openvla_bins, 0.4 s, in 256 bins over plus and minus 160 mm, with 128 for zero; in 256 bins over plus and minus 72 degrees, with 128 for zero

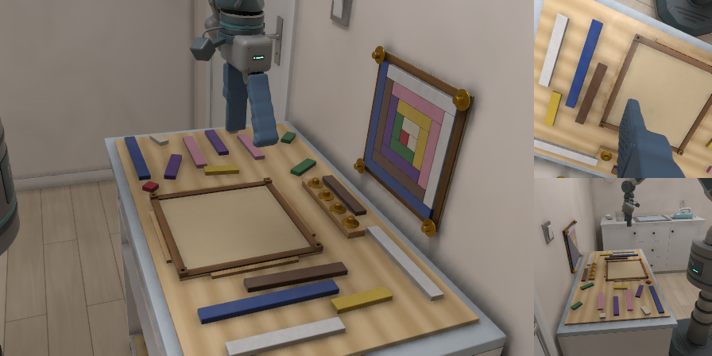R -47 -85 845, -7 87 49, -45 -46 76, 90. Base. Camera 1446, 6 -87 -49

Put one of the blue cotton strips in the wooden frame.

128 128 128 128 128 128 255 191 97 121
